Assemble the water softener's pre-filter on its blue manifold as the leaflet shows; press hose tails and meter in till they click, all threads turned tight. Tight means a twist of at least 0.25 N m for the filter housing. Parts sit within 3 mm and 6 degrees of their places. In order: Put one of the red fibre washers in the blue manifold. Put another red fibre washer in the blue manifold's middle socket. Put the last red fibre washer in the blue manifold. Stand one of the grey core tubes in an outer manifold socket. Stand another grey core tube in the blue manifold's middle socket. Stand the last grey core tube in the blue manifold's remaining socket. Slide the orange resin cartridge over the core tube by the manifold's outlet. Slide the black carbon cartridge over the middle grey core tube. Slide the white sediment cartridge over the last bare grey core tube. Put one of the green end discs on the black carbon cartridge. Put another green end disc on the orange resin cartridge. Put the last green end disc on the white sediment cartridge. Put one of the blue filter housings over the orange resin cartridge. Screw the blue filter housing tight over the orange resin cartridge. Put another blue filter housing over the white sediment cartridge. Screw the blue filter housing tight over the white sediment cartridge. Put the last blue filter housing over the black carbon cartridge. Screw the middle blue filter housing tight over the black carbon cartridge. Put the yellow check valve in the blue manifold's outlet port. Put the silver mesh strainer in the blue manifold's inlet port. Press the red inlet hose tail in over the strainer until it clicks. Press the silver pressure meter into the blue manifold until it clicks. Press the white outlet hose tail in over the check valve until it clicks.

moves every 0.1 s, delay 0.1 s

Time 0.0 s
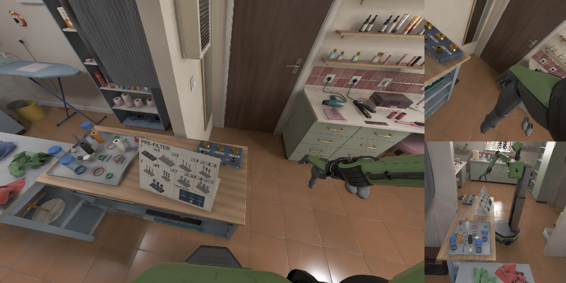C548 R602640330500600500507500600096t515488623i521606624m504606625r487607622e615531268 E504548

hold
Rm500498500
Ri498500500m500481499r500489501
Ri496500500m500456485r500458494
Ri495500500m502445462r502437467
Rm502460457r503450448
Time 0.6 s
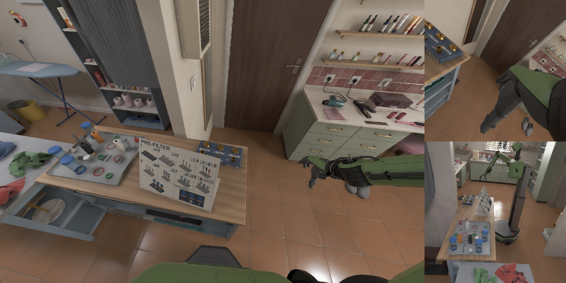C548 R602640330500600500507500600086t515488623i518605624m504571617r487576620e615531268 E504548

Ri498500500m502483470r502479458
Rr501497480
Rm500499494r500499493
Rt500501500i500499500m500500495r500500495
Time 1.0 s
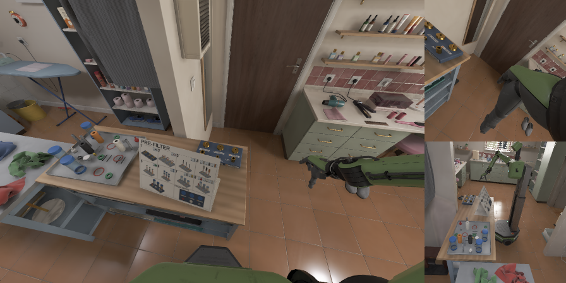C548 R602640330500600500507500600072t515488623i515605624m506543578r490540570e615531268 E504548

R502497495504501500500t500509501i500491501
R505494487510502499500t500514501i500488501
R505493482514504499500t500515501i500486501
R502495483516505498500t500507501i500492501r500500499
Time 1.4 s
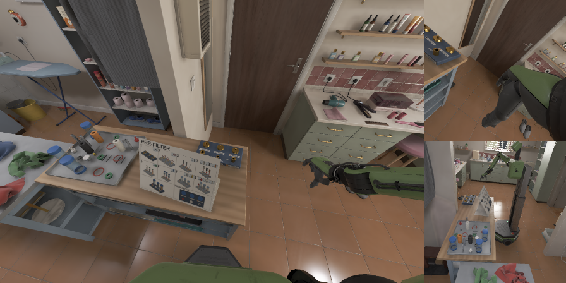C548 R603639327501600509509491599055t515499624i516594625m506544574r490540566e620535259 E504548

R498497489515505498500t501523499i501476499m500500497r500500497
R493499496514505497500t500507500i500494500m500500499r500500499
R490500502513506497500t501521498i501482498m500500498r500500498
R488501507511507497500t499491500i499511500m500500502r500500502e475585461
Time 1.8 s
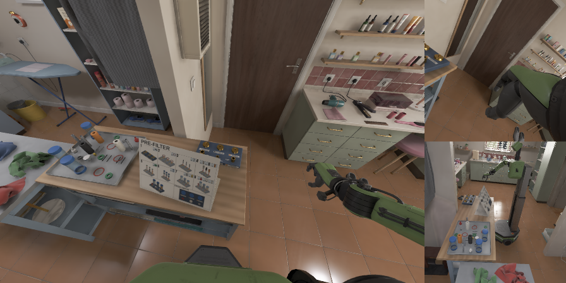C548 R602638325506595530516470594031t516515625i516578625m506544573r490540565e624561231 E504548

R485502512510508497500
R483502518508508497500
R479501526505507498500
R475499534503506498500t500498500
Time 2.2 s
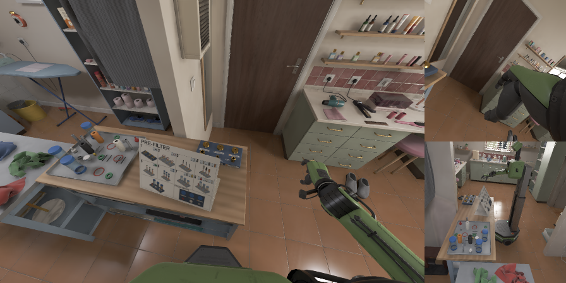C548 R595638332515590541526457586043t515507625i515587625m506544574r490540566e604605221 E504548

R473497540500505499500
R472495544497503501500
R471493545495501502500
R472490545494499502500
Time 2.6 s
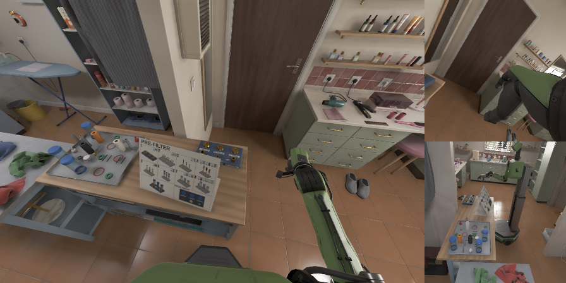C548 R585637348516591538531459586044t515506625i515587625m506544574r490540566e584625235 E504548

R472488544493497502500
R471486543492496503500
R470485542492495503500
R470483542491493503500
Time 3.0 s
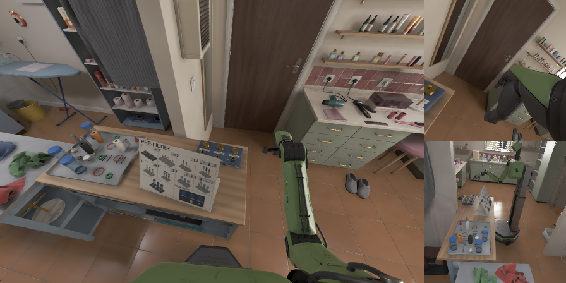C548 R571631368510596527527471592044t515506625i515587625m506544574r490540566e561627268 E504548

R469481540490493503500
R469479539490492504500
R468477537490492503500
R467475535490491503500
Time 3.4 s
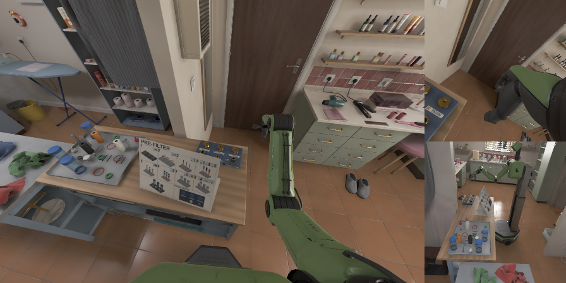C548 R558622384503599513517487598044t515506625i515587625m506544574r490540566e551614291 E504548

R465474531490491503500
R464472529490491503500
R468474523492492502500
R475479516494494501500
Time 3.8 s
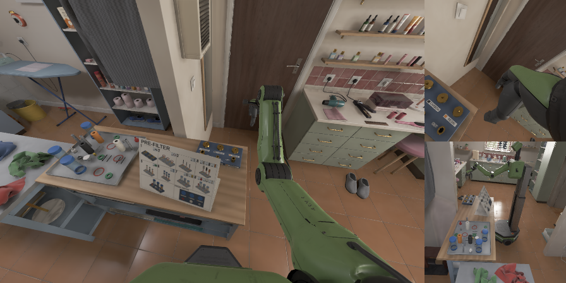C548 R544611396499600499504502600044t515506625i515587625m506544574r490540566e543595307 E504548

R484487509496496501500
R492493504
R497498501
R499500500500500500500
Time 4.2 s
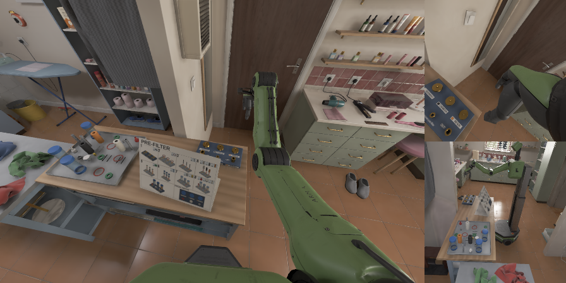C548 R539608398498600495501505600044t515506625i515587625m506544574r490540566e541589311 E504548

hold
R500500500
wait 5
B500500504
B500500511
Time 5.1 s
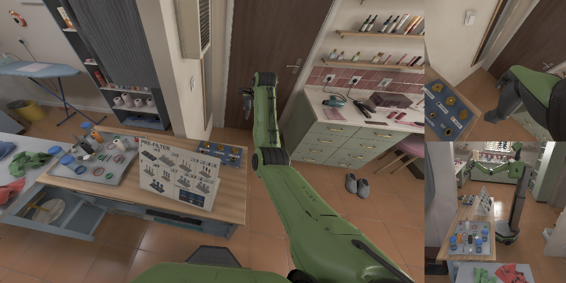C548 R539608398498600494501506600044t515506625i515587625m506544574r490540566e541589311 E504548

B499500519
B499500526
R498500500 B499500533
B499500540
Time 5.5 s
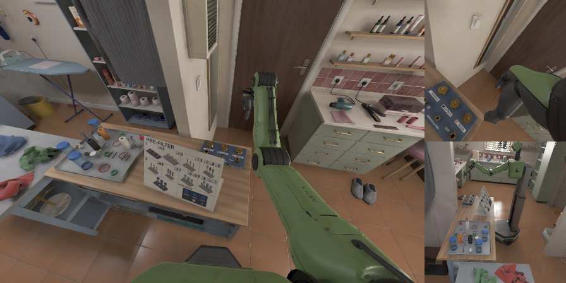C548 R539608398498600494501506600044t515506625i515587625m506544574r490540566e540589311 E504548

R499500501 B499500546
R499500501500500500500 B499500553
B498500559
B498500564
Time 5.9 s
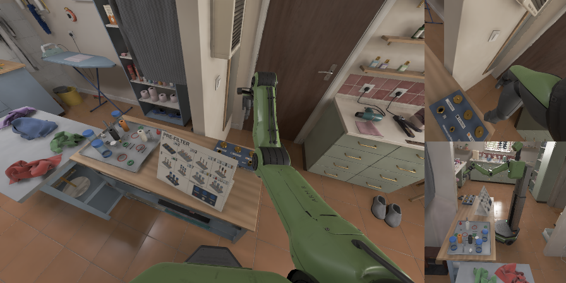C548 R539608398498600495501506600044t515506625i515587625m506544574r490540566e541589311 E504548

R499499499 B498500568
B498500572
B497500576
R499500500 B497500580
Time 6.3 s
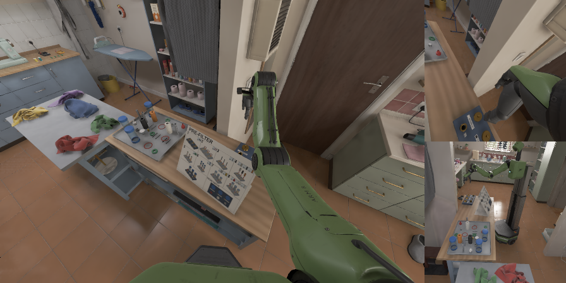C548 R539608398498600494501506600044t515506625i515587625m506544574r490540566e541589311 E504548

B498500583
B498500585
B498500586
B497500586
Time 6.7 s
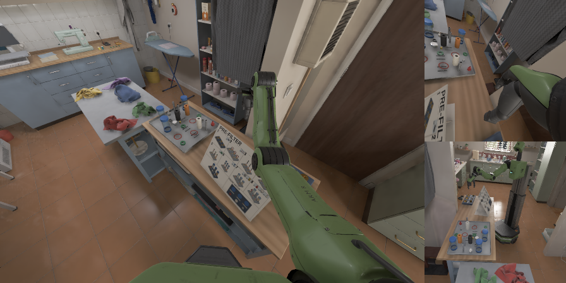C548 R539608398498600494500506600044t515506625i515587625m506544574r490540566e538589312 E504548

B497500587
B497500586
B498500585
B498500583
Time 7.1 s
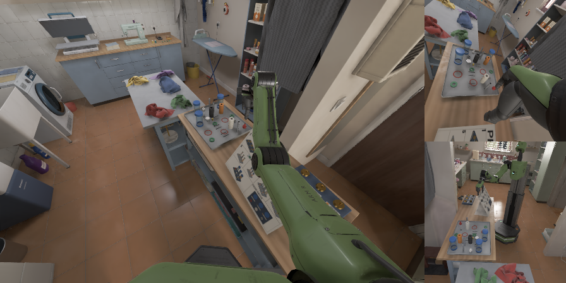C548 R539608398498600494500506600044t515506625i515587625m506544574r490540566e541589311 E504548

B498500582
B497500578
B497500574
B498500569
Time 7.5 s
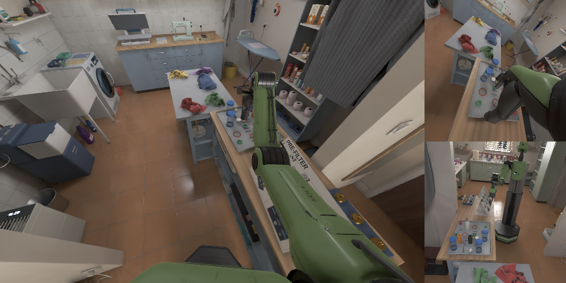C548 R539608398498600494500506600044t515506625i515587625m506544574r490540566e541589311 E504548

B498500565
B498500560
B498500554
R500500499 B499500548
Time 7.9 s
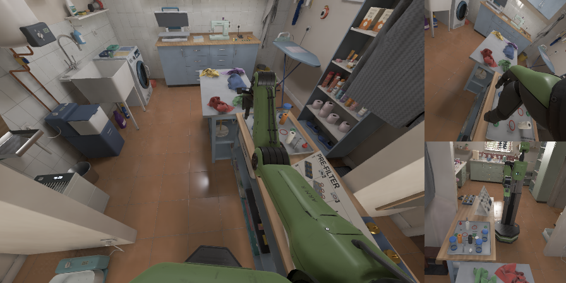C548 R539608398498600494501506600044t515506625i515587625m506544574r490540566e541589311 E504548

B499500541
R501500500 B499500534
B499500527
B499500521
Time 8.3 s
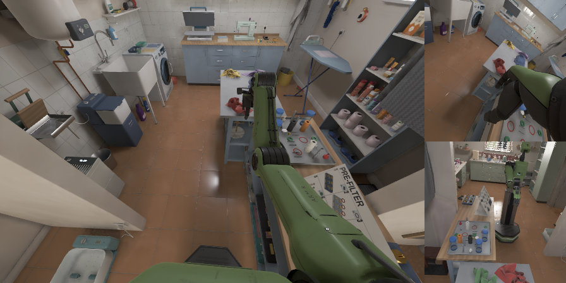C548 R539608398498600494501506600044t515506625i515587625m506544574r490540566e541589311 E504548

B499500513
R501500499 B500500506
B507500501
R501500500 B519500499
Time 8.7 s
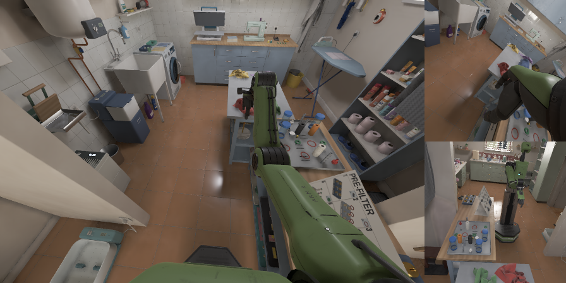C548 R539608398498600495501505600044t515506625i515587625m506544574r490540566e541589311 E504548

B533500498
B545500498
B555500499
B560500499
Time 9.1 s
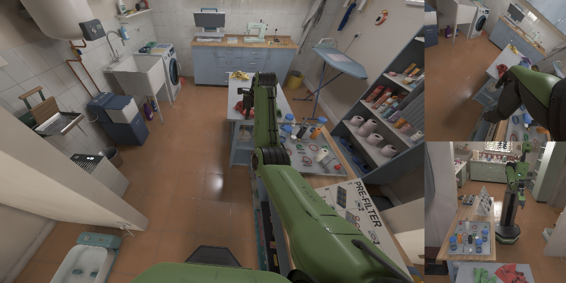C548 R539607399498600495501505600044t515506625i515587625m506544574r490540566e541589312 E504548

B562500499
B559500499
B553500499
B543500500
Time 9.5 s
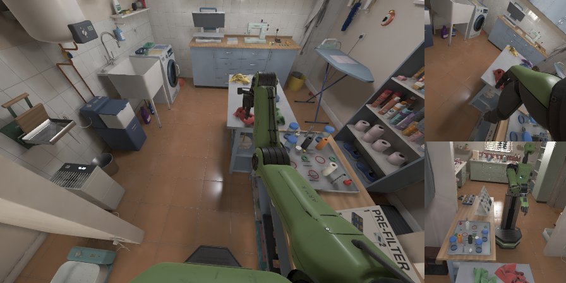C548 R539608398498600494501506600044t515506625i515587625m506544574r490540566e541589310 E504548

B531500500
B516500500
B504500496
B499500486
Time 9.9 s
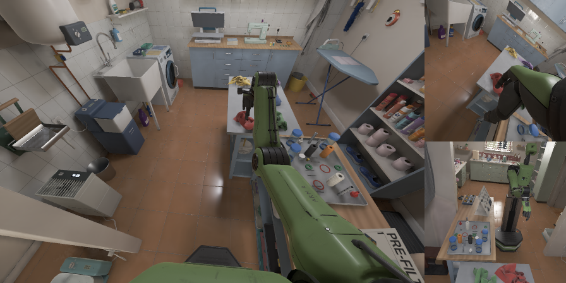C548 R539608398498600494501506600044t515506625i515587625m506544574r490540566e541589309 E504548

B499500472
R502500500 B500500457
B500500445
R502501500 B500500436
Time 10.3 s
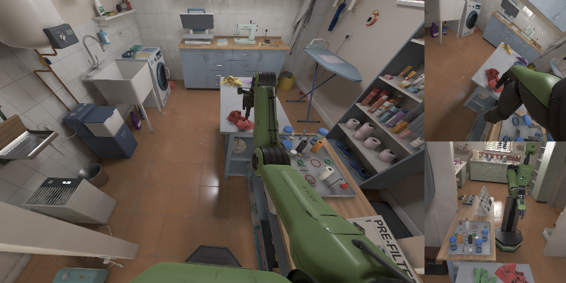C548 R540608398499600495501505600044t515506625i515587625m506544574r490540566e542589311 E504548

B500500429
B500500425
R500499499 B500500424
R500500501500500500500 B500500428
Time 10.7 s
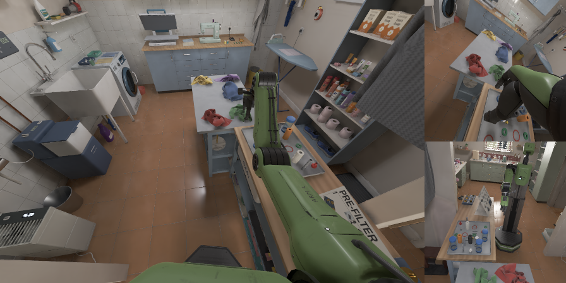C548 R540608398499600494501506600044t515506625i515587625m506544574r490540566e541589311 E504548

B501500434
B501500442
B500500453
R499500500 B500500466
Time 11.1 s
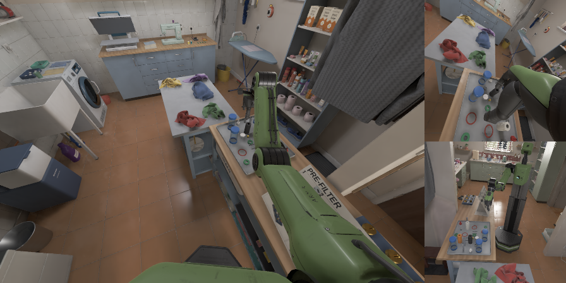C548 R540608398499600494501506600044t515506625i515587625m506544574r490540566e542589310 E504548

B500500481
hold
R498500501
hold
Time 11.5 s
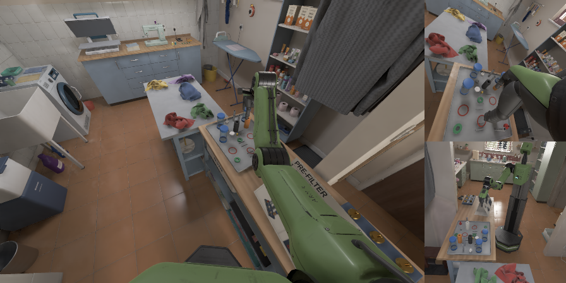C548 R539608398498600494501506600044t515506625i515587625m506544574r490540566e541589311 E504548

hold
R501500500
hold
hold
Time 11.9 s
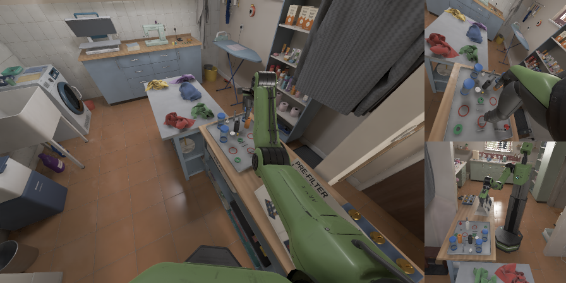C548 R539608398498600494501506600044t515506625i515587625m506544574r490540566e541589311 E504548

hold
R500501500
R500506500e500506500
R500514500e500515500
R500522500e500522500
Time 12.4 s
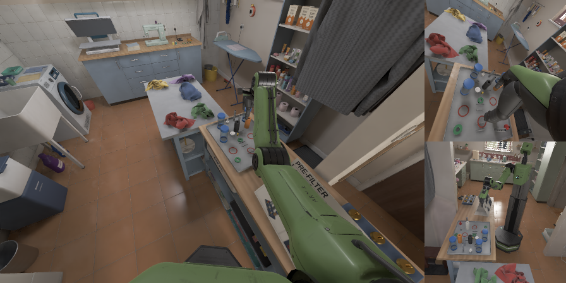C548 R539608398499600495501505600044t515506625i515587625m506544574r490540566e541589311 E504548

R500526500e500525499
R500528500e500525498
R500525500e500523499
R499521500e500521500
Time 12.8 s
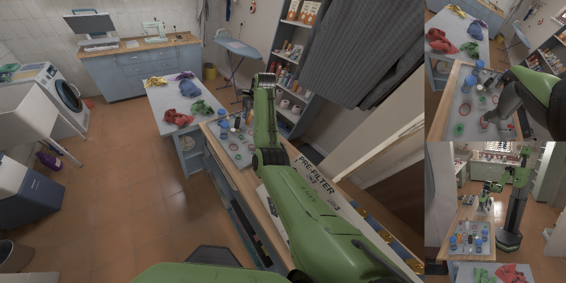C548 R539609398498600494501506600044t515506625i515587625m506544574r490540566e541590310 E504548

R499520500e500521500
R500521500e500521500
R500520500e500521500
R500520500e500521500
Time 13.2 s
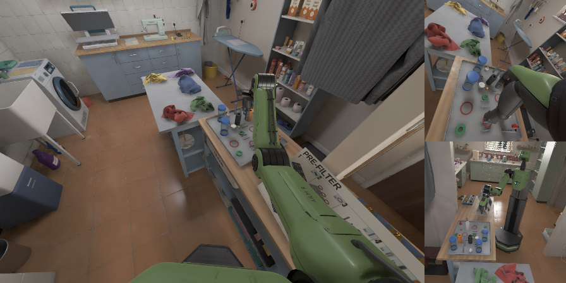C548 R539610398498600494501506600044t515506625i515587625m506544574r490540566e541590310 E504548

R500517500e500520501
R500512500e500515501
hold
hold
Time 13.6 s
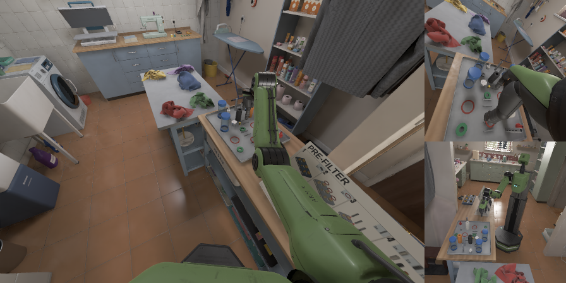C548 R539608398498600494501506600044t515506625i515587625m506544574r490540566e541589311 E504548

hold
hold
hold
R512508498501503500500
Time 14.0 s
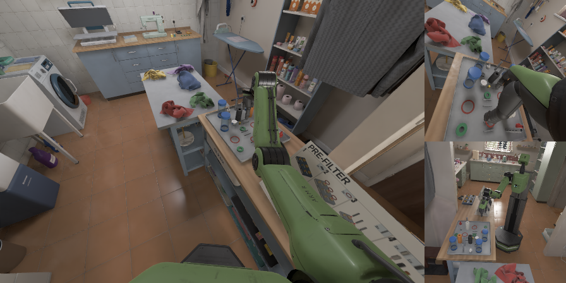C548 R539608398498600494501506600044t515506625i515587625m506544574r490540566e541589311 E504548

R525515496502506499500
R536521494503509499500
R539523493503510499500
R534521493502509499500
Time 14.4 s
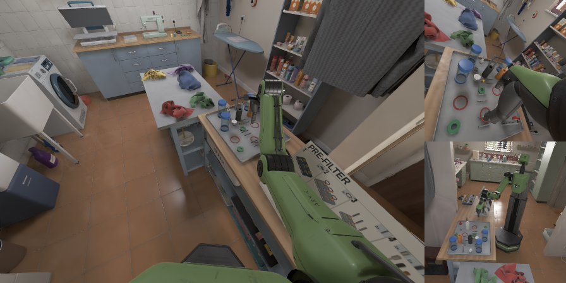C548 R551614397499600498511502599044t515506625i515587625m506544574r490540566e545594308 E504548

R524515494502507499500
R514508496
R506503498
R502501500500501500500
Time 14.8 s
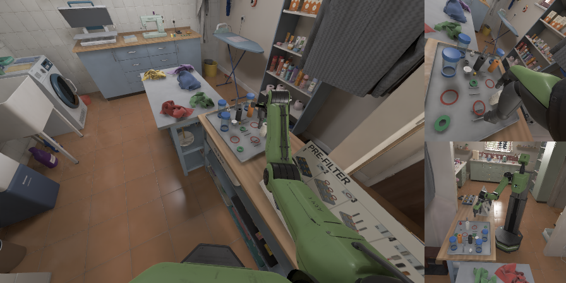C548 R559620395500600500519500598044t515506625i515587625m506544574r490540566e551600304 E504548

hold
hold
hold
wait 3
R490511504500497500500
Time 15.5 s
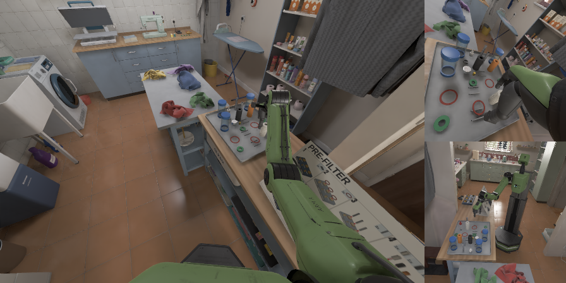C548 R560620395500600500519500598044t515506625i515587625m506544574r490540566e551600304 E504548

R480523508500494500500
R471533510499492500500
R468536511500492500500
R465538510500491501500
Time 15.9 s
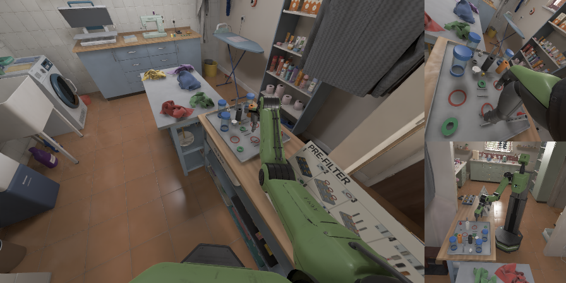C548 R551630398499600499511501599044t515506625i515587625m506544574r490540566e547600304 E504548

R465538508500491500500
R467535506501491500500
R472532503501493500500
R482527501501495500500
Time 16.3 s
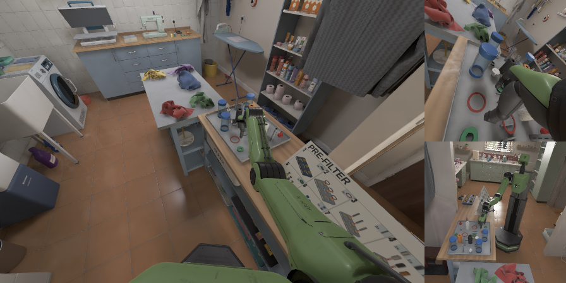C548 R537646401499600499498501600044t515506625i515587625m506544574r490540566e540600304 E504548

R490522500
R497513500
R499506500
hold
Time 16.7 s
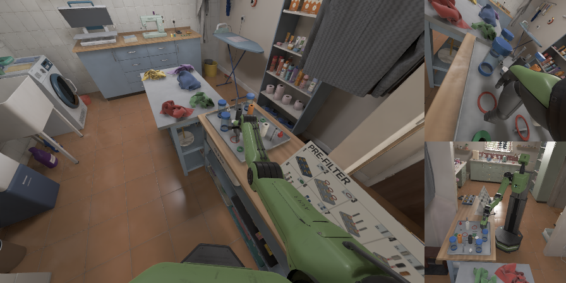C548 R533654402500600500495500600044t515506625i515587625m506544574r490540566e538600305 E504548

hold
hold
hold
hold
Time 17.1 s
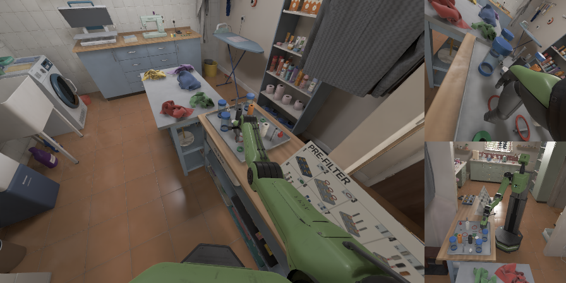C548 R533654401500600500495500600044t515506625i515587625m506544574r490540566e538600305 E504548

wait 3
R511496503500502499500
R521493506500504499500
R520497506500505500500
R511504503
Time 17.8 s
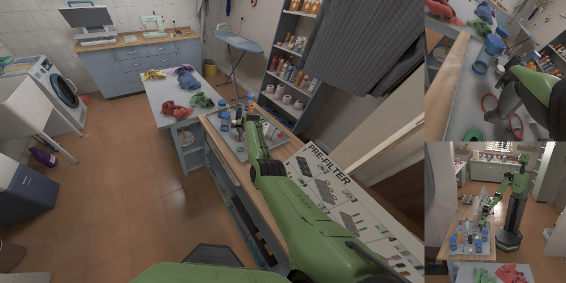C548 R539652403500600500499500600044t515506625i515587625m506544574r490540566e541597306 E504548

R505506501500502500500
R502502501
hold
hold
